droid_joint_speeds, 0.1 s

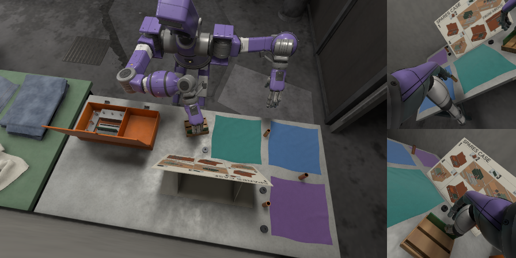R joints 128 11 -77 99 -122 83 -119, 540 120 88, 6 3 -100, 90 43 7, 20, tips 15 29 124, 21 64 125, 4 64 126, -12 65 121. L joints 136 109 -62 123 95 -88 21, 355 438 157, 0 0 -100, -100 -10 0, 96, tips 15 12 123, 21 -106 124, 4 -106 125, -13 -107 122. Torso joints 273. Base. Camera 1001 157 955, -46 -6 -89, -14 99 1

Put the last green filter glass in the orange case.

[-0.03, 0.01, -0.03, 0.01, -0.04, -0.02, 0.02, 0.79, 0.000, 0.000, 0.000, 0.000, 0.000, 0.000, 0.000, 0.000, 0.000, 0.000, 0.000, 0.000, 0.00, 0.00, 0.00, 0.00, 0.00, 0.00, 0.00, 0.00, 0.000, 0.000, 0.000, 0.000, 0.000, 0.000, 0.000, 0.000, 0.000, 0.000, 0.000, 0.000, 0.000, 0.000, 0.000, 0.00]
